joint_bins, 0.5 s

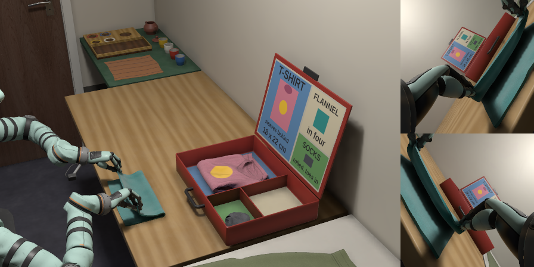R joints 63 58 -56 127 23 -82 92, 584 -120 836, 59 0 -81, 77 30 56, 0, tips 11 36 105, 18 42 105, 3 43 106. L joints 62 54 -54 126 23 -85 89, 585 105 838, 59 0 -81, -77 30 -57, 0, tips 14 -35 106, 18 -43 106, 3 -37 105. Torso joints 123. Base. Camera 291 -1420 1882, 32 80 -51, 92 -38 -2

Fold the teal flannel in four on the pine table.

101 119 114 134 59 119 152 0 128 128 128 128 128 128 128 128 128 100 121 115 134 57 129 146 0 128 128 128 128 128 128 128 128 128 128 128 128 128
